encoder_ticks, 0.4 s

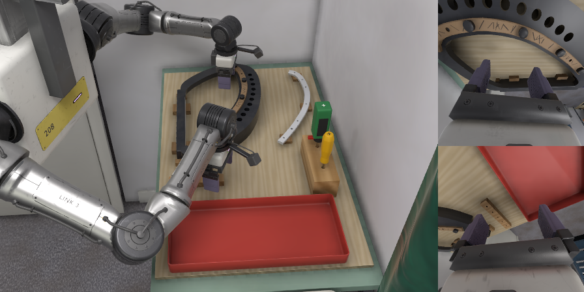R joints 61 3 -72 94 61 -106 83, 440 88 167, 0 0 -100, 0 -100 0, 94. L joints -24 61 24 117 66 -99 22, 319 520 139, 0 -1 -100, 15 -99 0, 72. Torso joints 359. Base. Camera 738 -718 1084, -25 68 -69, 95 33 -2
2743,2081,1224,3123,2744,841,2991,94,1780,2745,2317,3384,2795,917,2302,72,359,0,0,2048

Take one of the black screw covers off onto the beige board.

2743,2081,1223,3122,2744,841,2991,94,1727,2738,2440,3229,2794,927,2197,34,360,0,0,2048
